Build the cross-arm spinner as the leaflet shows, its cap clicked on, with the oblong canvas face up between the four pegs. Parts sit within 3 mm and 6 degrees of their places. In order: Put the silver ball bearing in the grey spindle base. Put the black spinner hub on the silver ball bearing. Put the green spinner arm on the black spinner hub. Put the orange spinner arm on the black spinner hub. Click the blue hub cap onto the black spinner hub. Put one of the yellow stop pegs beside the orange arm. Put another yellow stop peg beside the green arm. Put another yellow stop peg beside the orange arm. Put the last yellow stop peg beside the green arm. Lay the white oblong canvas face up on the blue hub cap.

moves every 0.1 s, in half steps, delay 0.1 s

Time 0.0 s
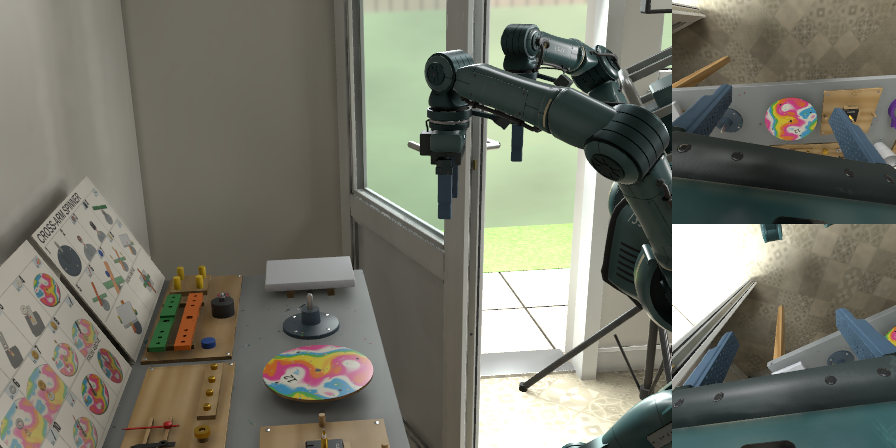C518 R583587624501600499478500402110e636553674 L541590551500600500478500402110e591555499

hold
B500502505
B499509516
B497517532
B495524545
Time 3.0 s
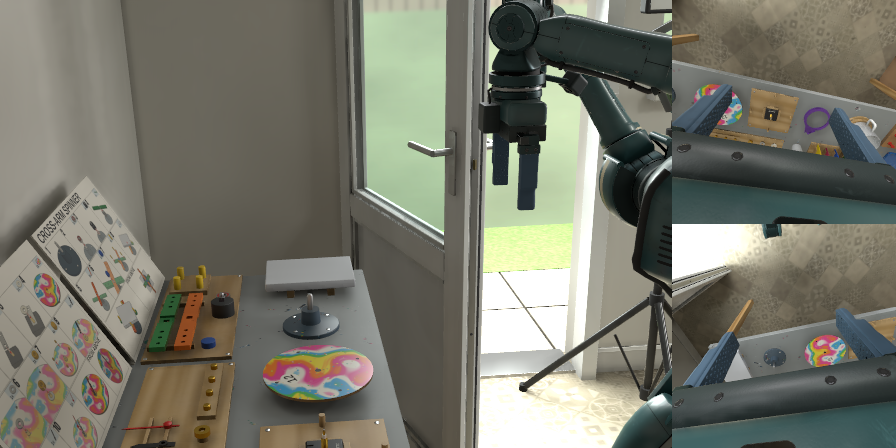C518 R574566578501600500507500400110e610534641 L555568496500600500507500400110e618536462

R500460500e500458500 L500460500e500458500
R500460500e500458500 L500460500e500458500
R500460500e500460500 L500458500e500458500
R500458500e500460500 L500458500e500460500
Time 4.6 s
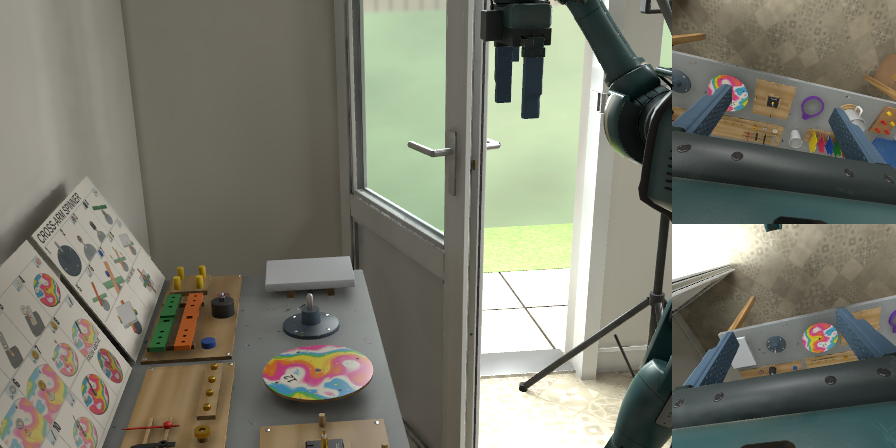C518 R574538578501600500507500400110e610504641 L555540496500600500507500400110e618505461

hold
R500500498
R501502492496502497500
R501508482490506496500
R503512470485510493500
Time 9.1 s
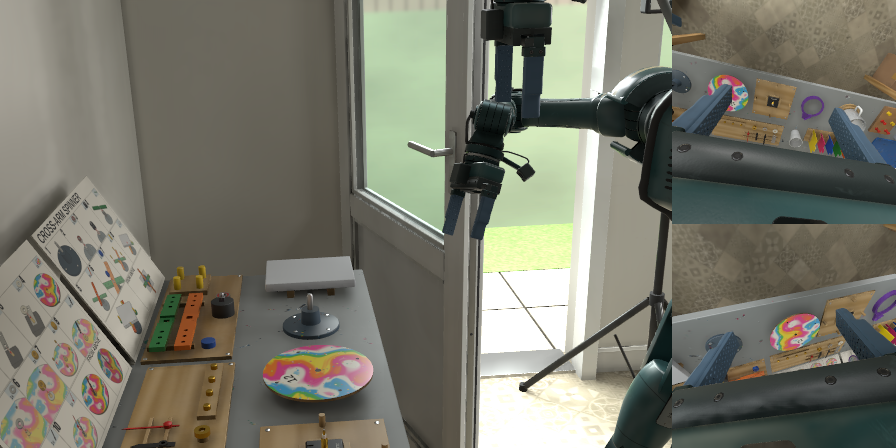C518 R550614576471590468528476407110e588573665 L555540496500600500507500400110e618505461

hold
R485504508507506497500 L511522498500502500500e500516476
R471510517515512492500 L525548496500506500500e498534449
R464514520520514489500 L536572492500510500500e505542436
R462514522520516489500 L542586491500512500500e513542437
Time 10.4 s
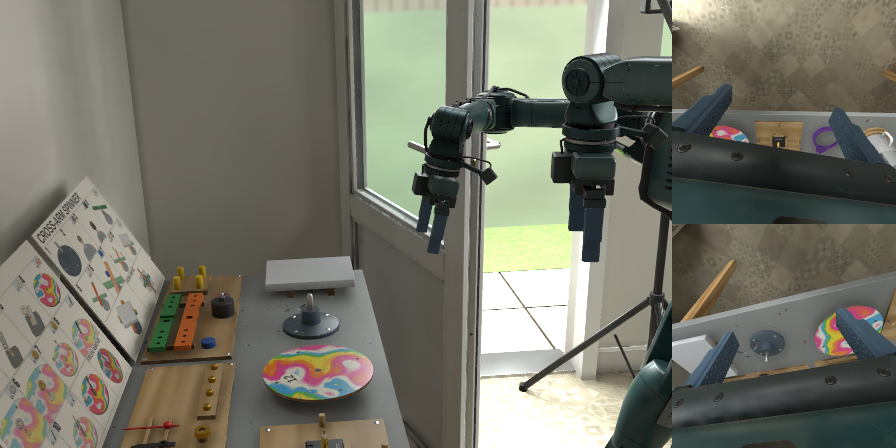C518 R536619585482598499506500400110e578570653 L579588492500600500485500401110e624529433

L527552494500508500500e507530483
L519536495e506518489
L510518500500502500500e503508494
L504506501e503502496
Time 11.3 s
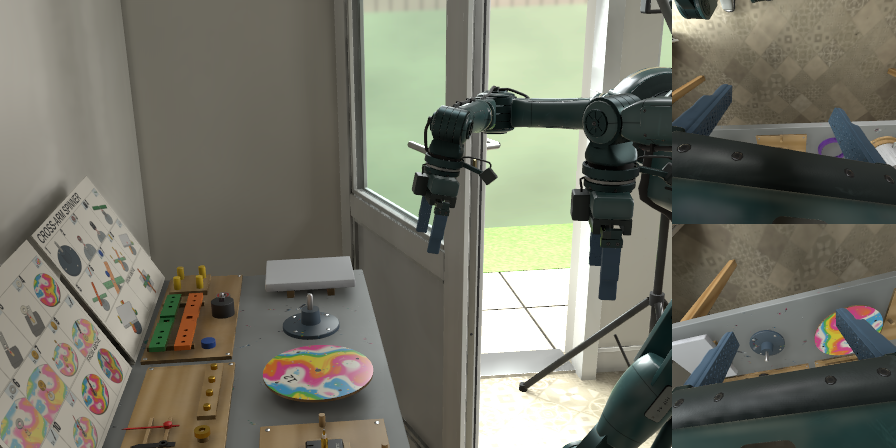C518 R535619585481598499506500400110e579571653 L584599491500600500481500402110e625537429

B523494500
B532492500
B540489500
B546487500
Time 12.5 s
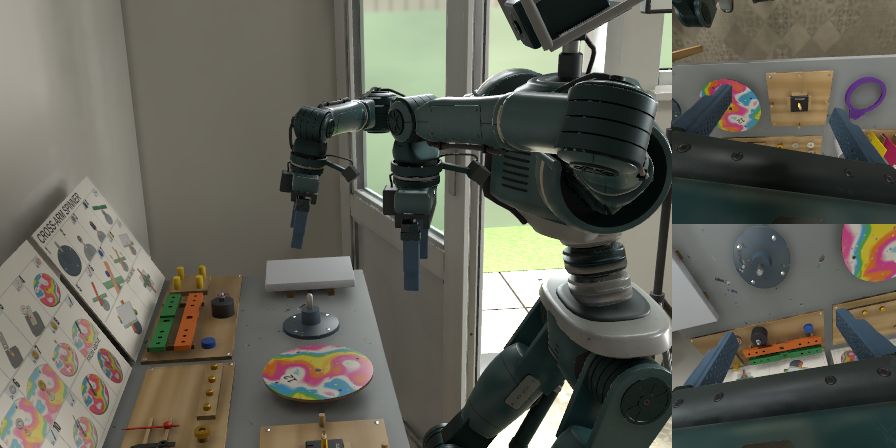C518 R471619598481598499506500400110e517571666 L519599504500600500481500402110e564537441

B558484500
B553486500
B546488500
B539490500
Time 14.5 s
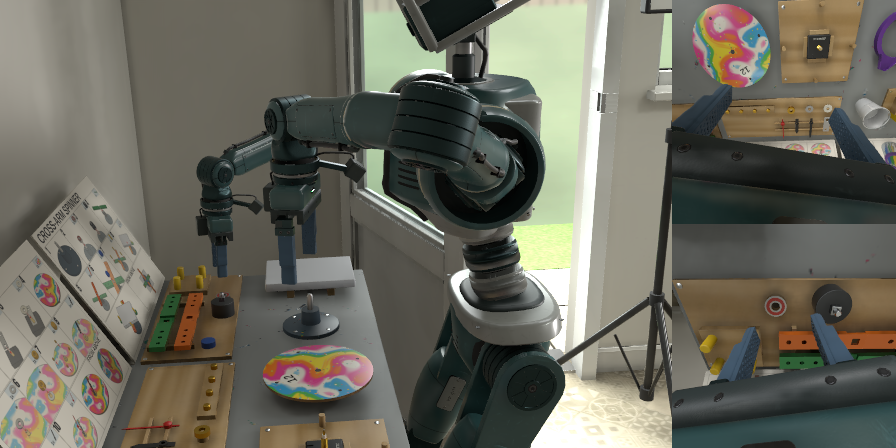C518 R430652638499600499530500405054e487580685 L481599511500600500481500402110e522537449

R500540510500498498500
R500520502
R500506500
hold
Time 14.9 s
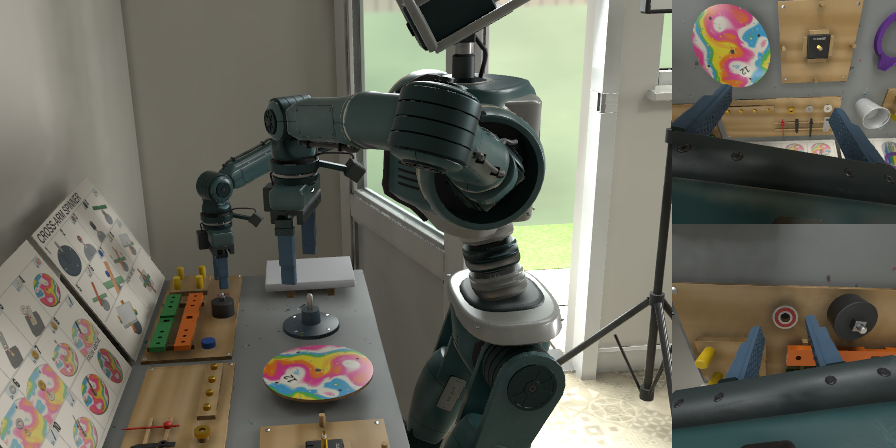C518 R430659640500600500532500405047e487583685 L481599511500600500481500402110e522537449

hold
hold
R500492512
R502486525
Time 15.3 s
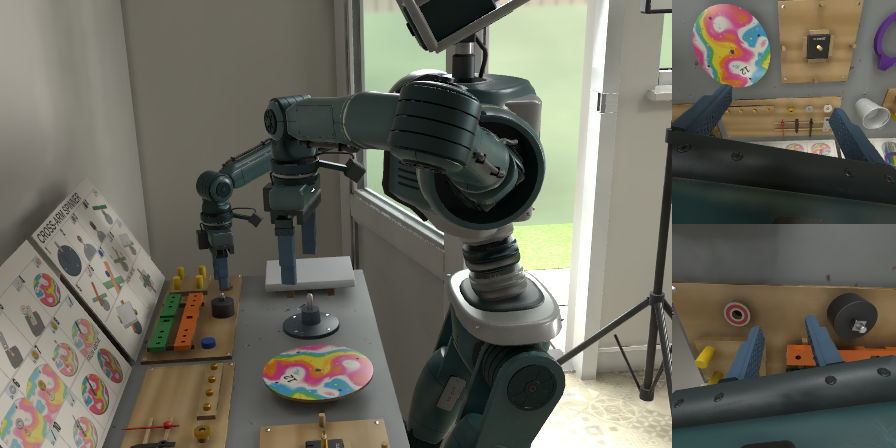C518 R430659640500600500532500405047e487583685 L481599511500600500481500402110e522537449

R501492529
R502504525
R502508512
hold
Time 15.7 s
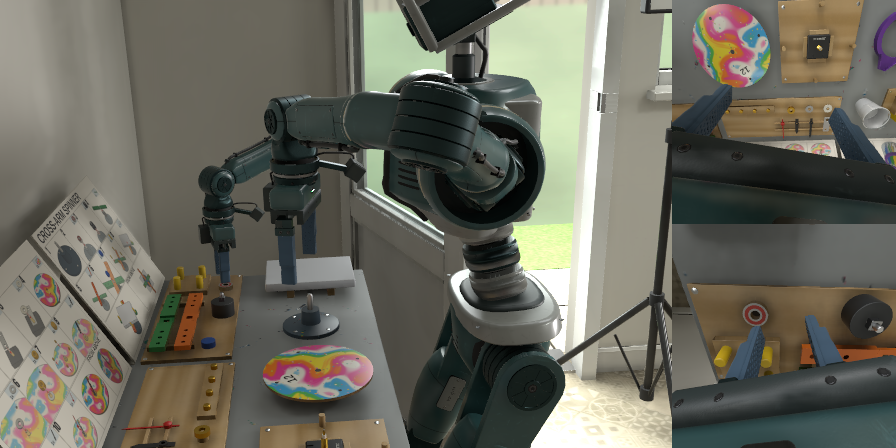C518 R430658646500600500532500405047e489582687 L481599511500600500481500402110e522537449

hold
hold
R499496520
R497494540
R497500544502500500500
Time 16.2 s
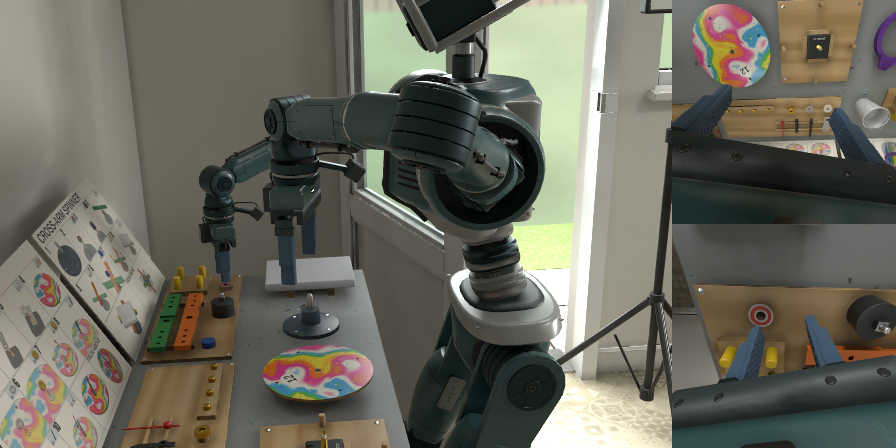C518 R430658649500600500532500405047e490582688 L481599511500600500481500402110e522537449

R499506532
R499506518
hold
hold
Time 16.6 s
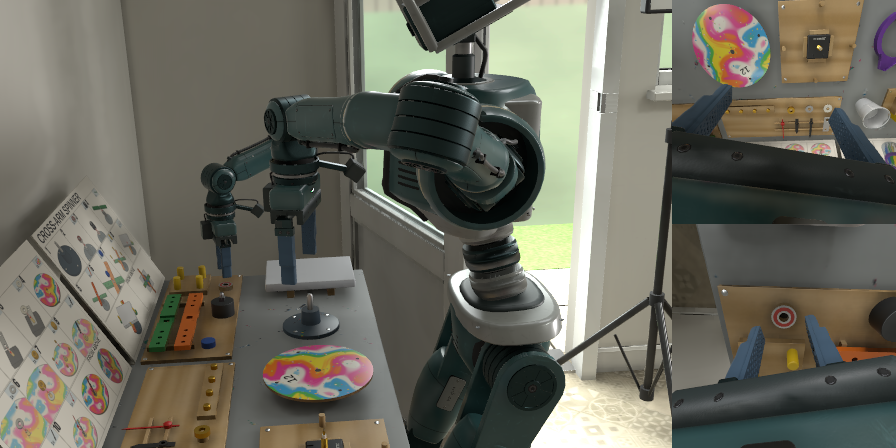C518 R429659654500600501532501405047e492582690 L481599511500600500481500402110e522537449

hold
R500516500
R500530500
R500536500
R500534500
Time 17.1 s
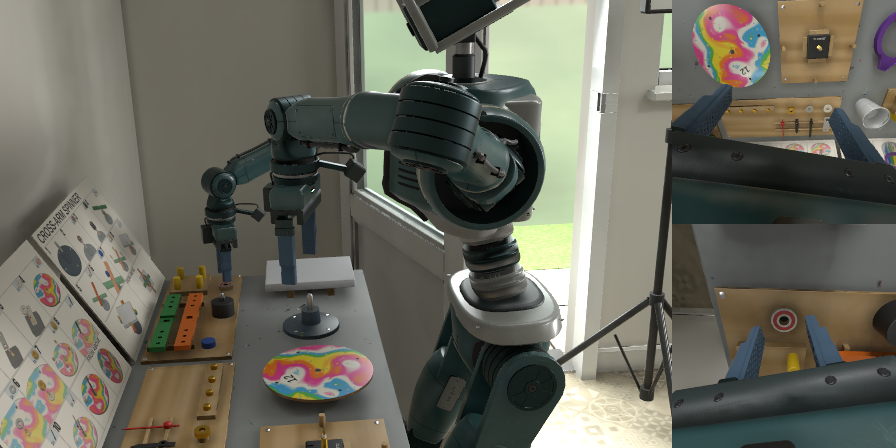C518 R429663654500600501532501405047e492584689 L481599511500600500481500402110e522537449

R500528500
R500518500
hold
hold
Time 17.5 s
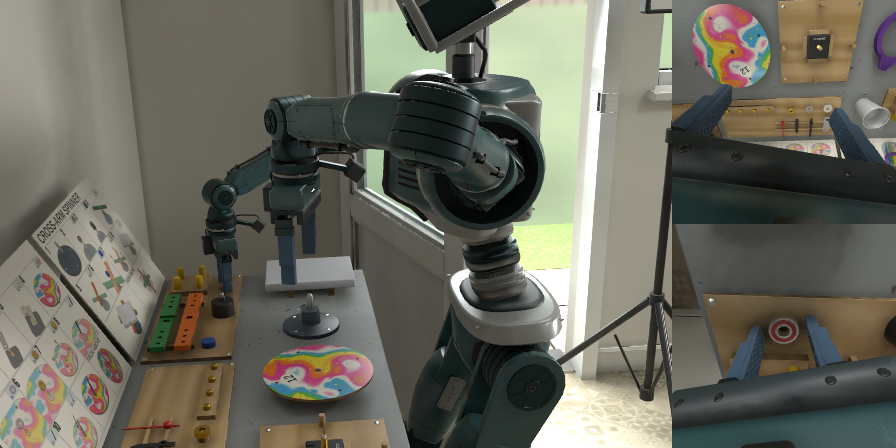C518 R430668654500600501533501405047e491586688 L481599511500600500481500402110e522537449

R500500500498500500460
R500500500498500500460
R500500502500500500460
R500500500500500500467
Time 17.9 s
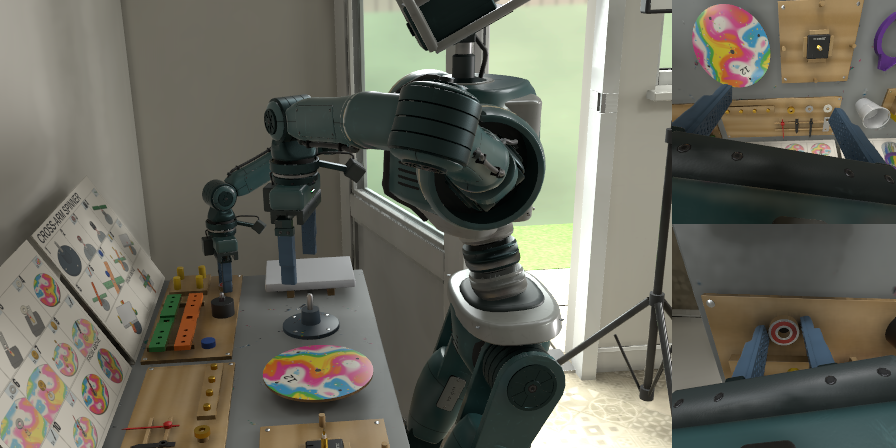C518 R430668654500600500533500405033e491586688 L481599511500600500481500402110e522537449

hold
hold
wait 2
R500478498
R505458495
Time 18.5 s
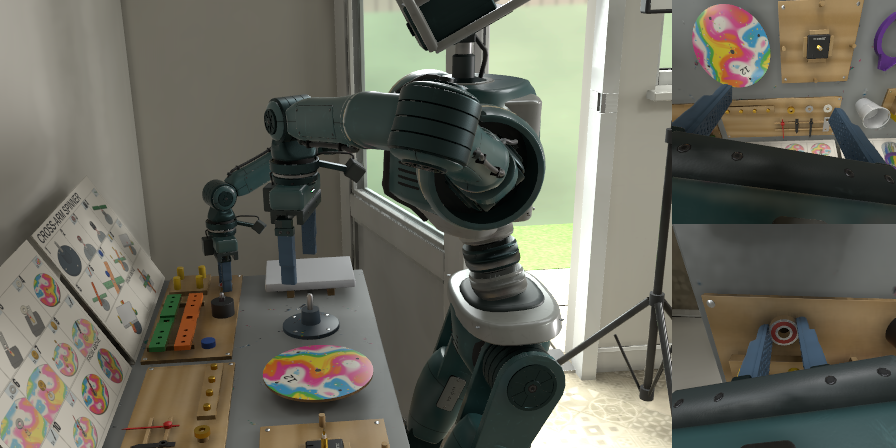C518 R430668654500600500532500405029e491586688 L481599511500600500481500402110e522537449

R521454481e508474513
R539462464
R554468446
R566472436
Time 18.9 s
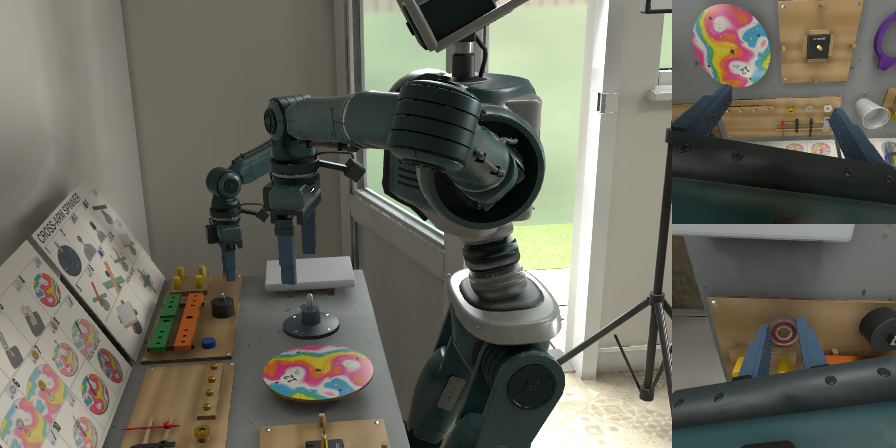C518 R434659650500600500533500405029e493581691 L481599511500600500481500402110e522537449

R570476431
R570478431
R570480431
R572480431
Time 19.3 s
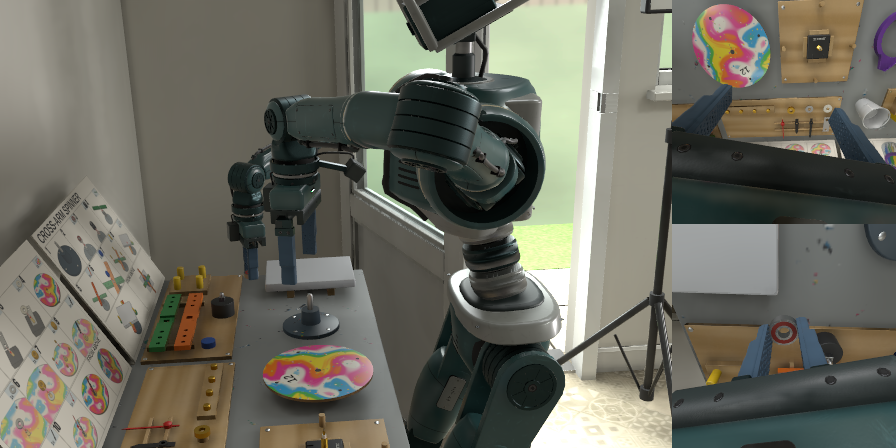C518 R448654636499600500532500405029e495581692 L481599511500600500481500402110e522537449

R572480431
R569482430e475504480
R568484432
R566486434500498498500
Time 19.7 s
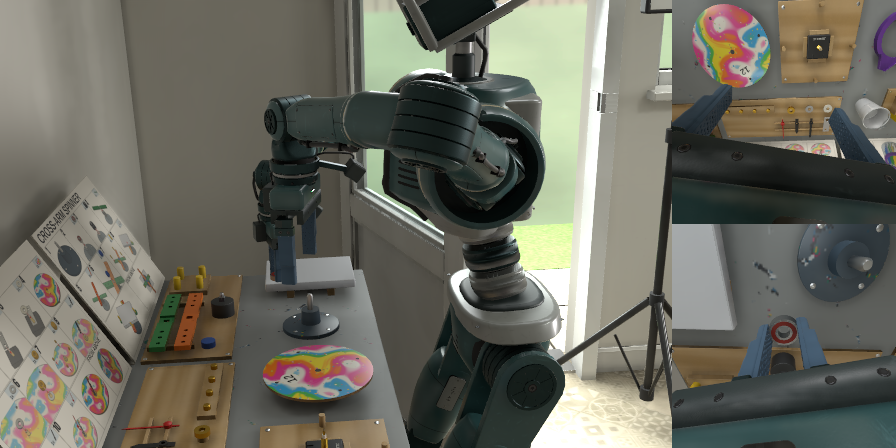C518 R464649621499600500532500405029e492582690 L481599511500600500481500402110e522537449

R558494443
R548502453
R534514469
R519520481
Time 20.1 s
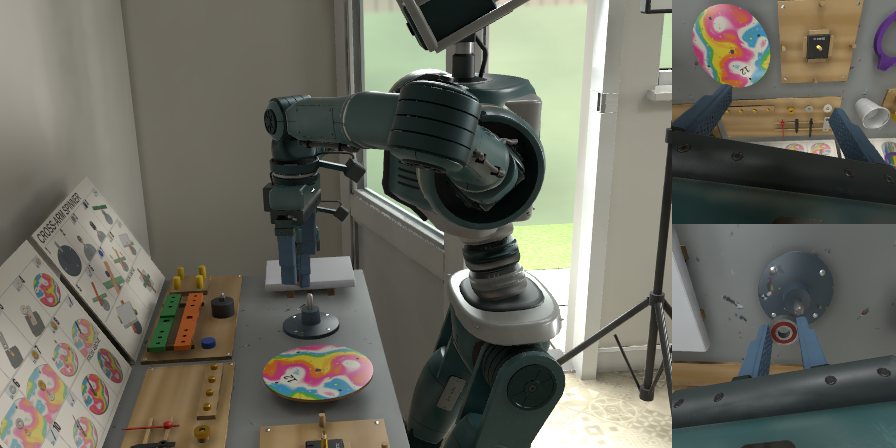C518 R477647608500600500533500406029e486585683 L481599511500600500481500402110e522537449

R508514491
hold
hold
R500500500
R500500498
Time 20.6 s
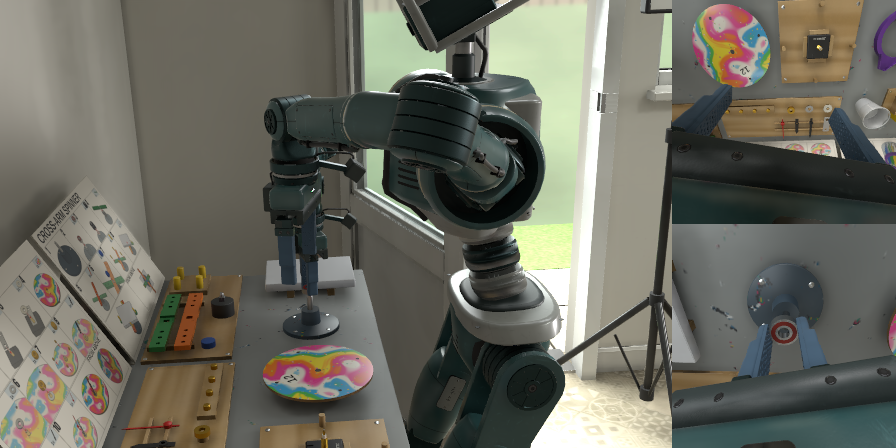C518 R479650606500600500533500406029e484588681 L481599511500600500481500402110e522537449

R503500496
R503504496
R500508498
R500512500
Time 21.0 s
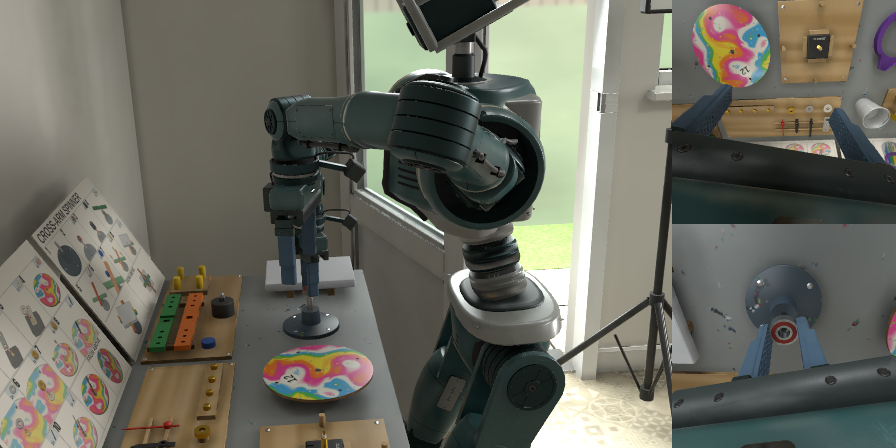C518 R480651605500600500533500406029e484588680 L481599511500600500481500402110e522537449

R500512500
R502512500
R502512498
R502512498
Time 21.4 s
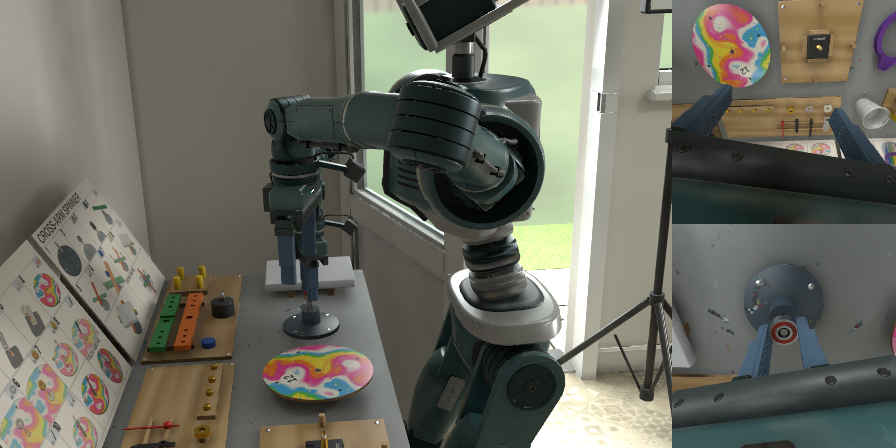C518 R479653605500600500533500406029e484589680 L481599511500600500481500402110e522537449

R502510500
R502510500
R502512498
R502512498
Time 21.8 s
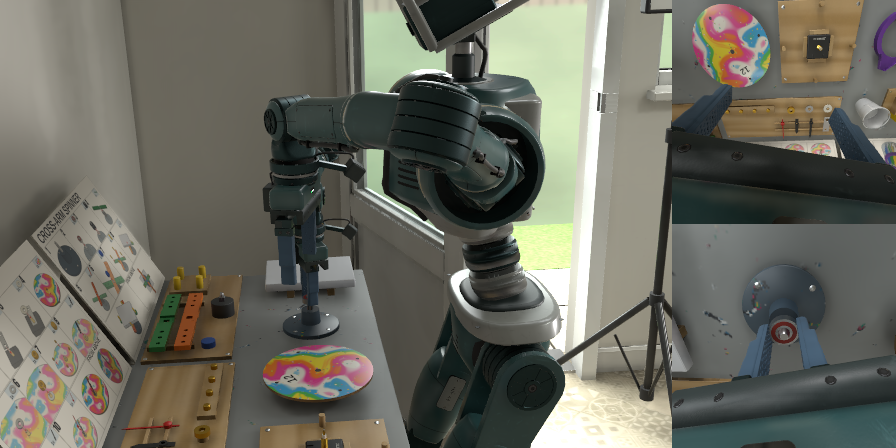C518 R479656605500600500533500406029e485590680 L481599511500600500481500402110e522537449

R502512500
R502512500
R502510500
R502508498
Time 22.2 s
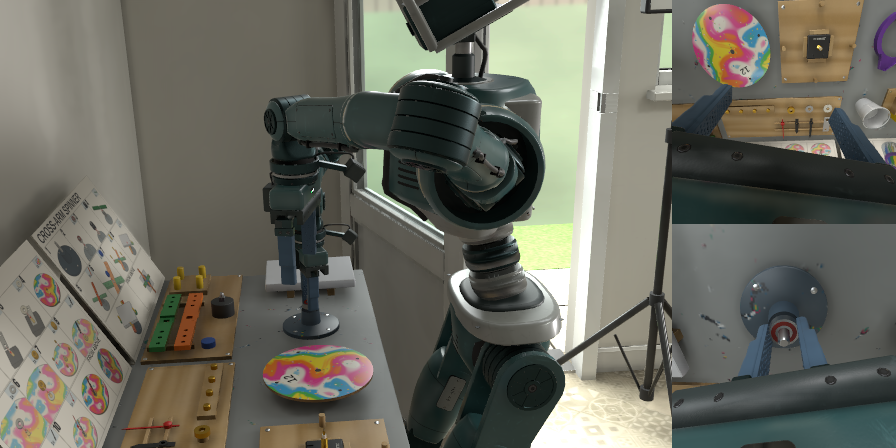C518 R480658605500600500533500406029e485592680 L481599511500600500481500402110e522537449

R502506498
hold
hold
R502500500500500500514
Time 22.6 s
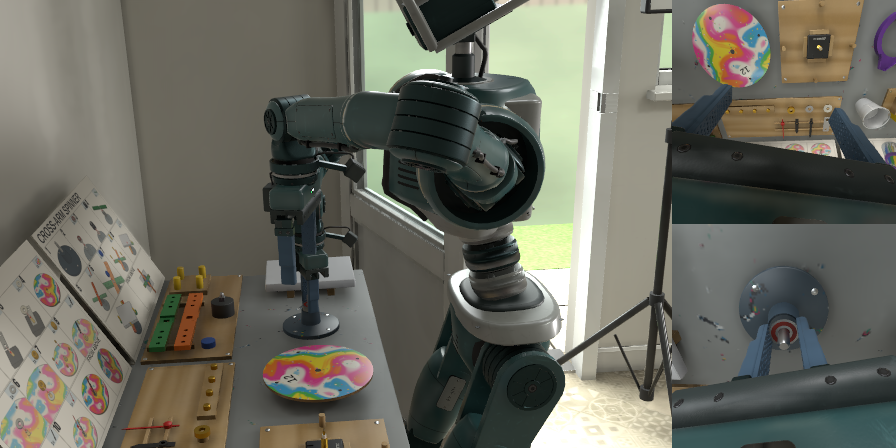C518 R480659605500600500533500406029e485592679 L481599511500600500481500402110e522537449

hold
hold
hold
hold
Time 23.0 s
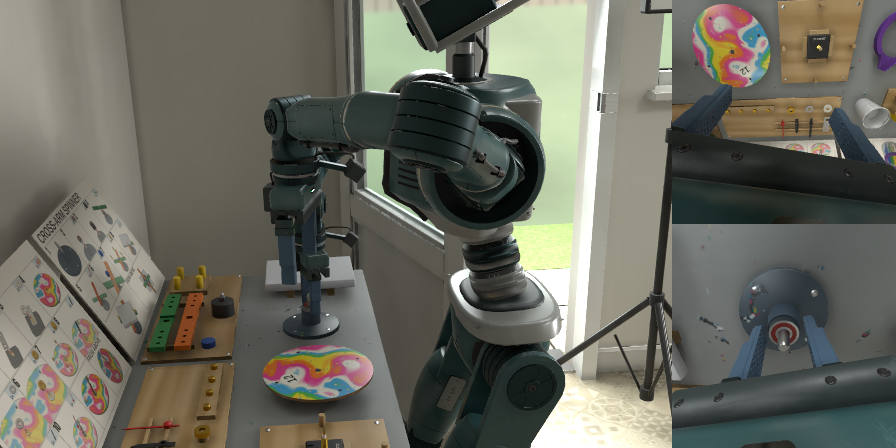C518 R480659605500600500533500406043e485592679 L481599511500600500481500402110e522537449

hold
R500474500e493482503
R498450500
R489440502500498500500
R474444508500494500521
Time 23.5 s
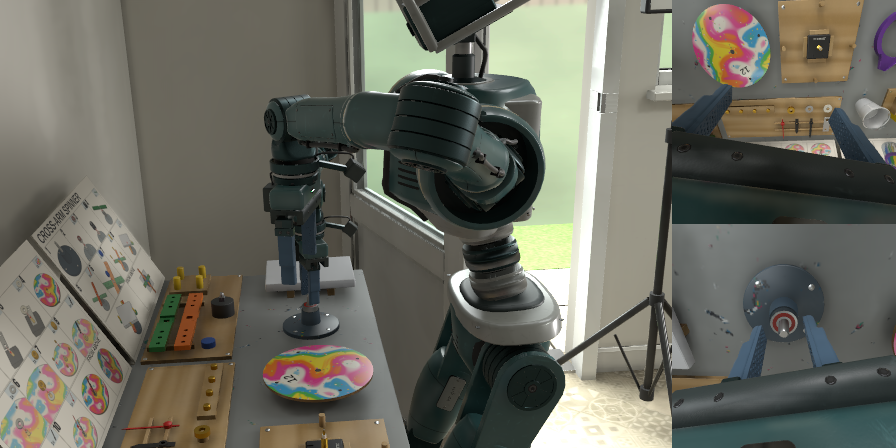C518 R479652605500600500533500406043e484589680 L481599511500600500481500402110e522537449

R442464519500484500500
R412488530500476500500
R399504534500472500500
R395510533502470500500
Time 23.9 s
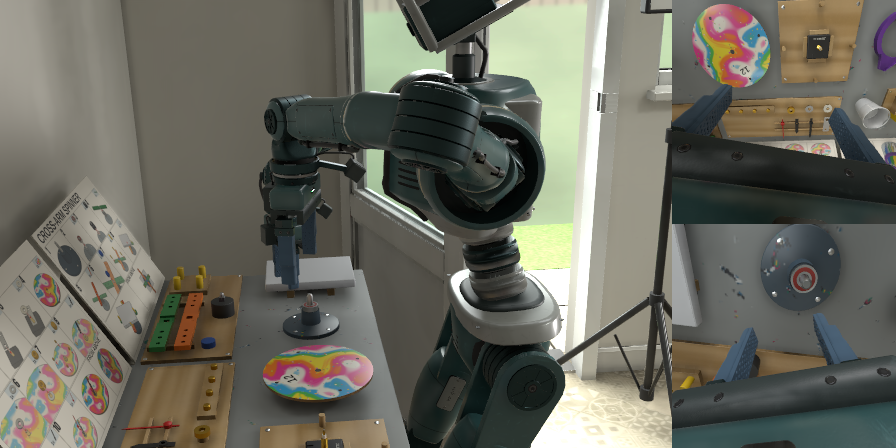C518 R465646610500600500546500411064e484583682 L481599511500600500481500402110e522537449

R395512533502470500500
R399514532500472500500e486490487
R410514527500474502500
R425512524502478502500
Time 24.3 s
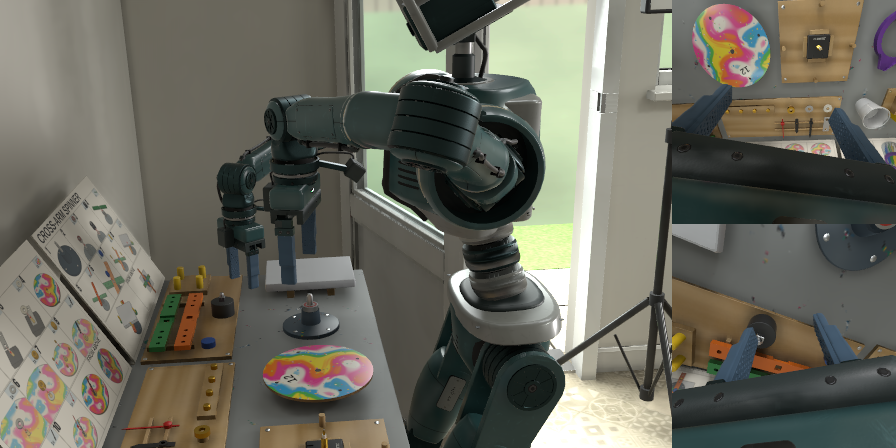C518 R443649617501600500563499423064e482582680 L481599511500600500481500402110e522537449

R446514517500484502500
R463516512500490502500
R483512505
hold
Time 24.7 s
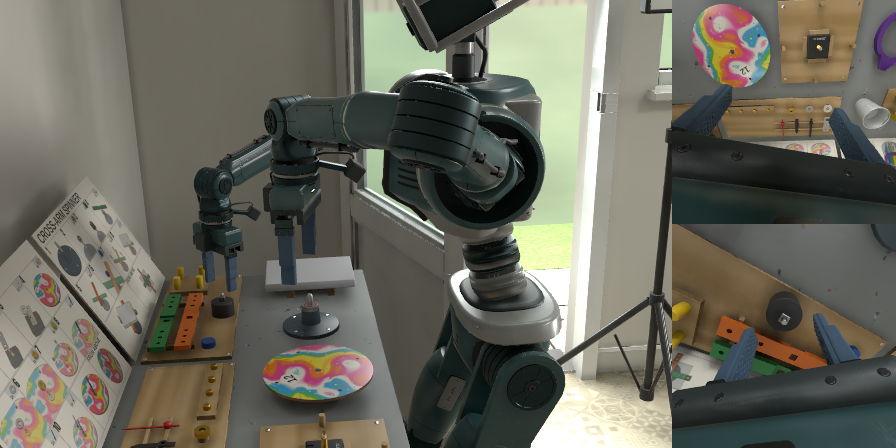C518 R432653620500600500571500430064e480582677 L481599511500600500481500402110e522537449

hold
hold
R502520500
R504540499
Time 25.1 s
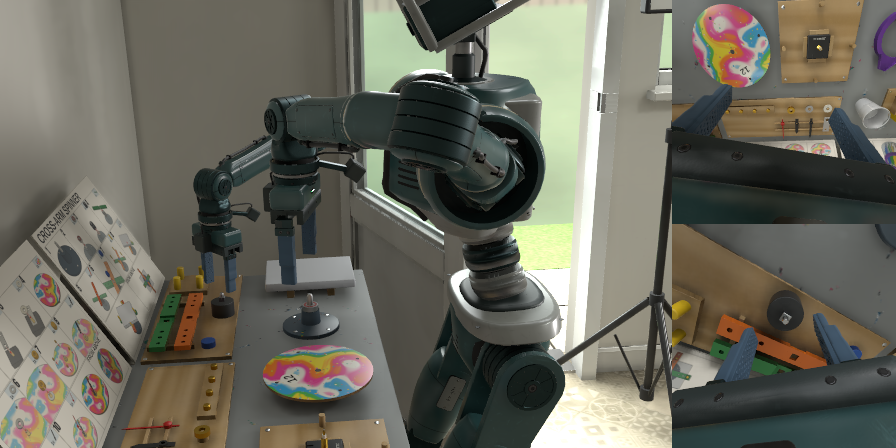C518 R432653620500600500571500430064e480582677 L481599511500600500481500402110e522537449

R504548499
R500544498
R500534498
R500522498
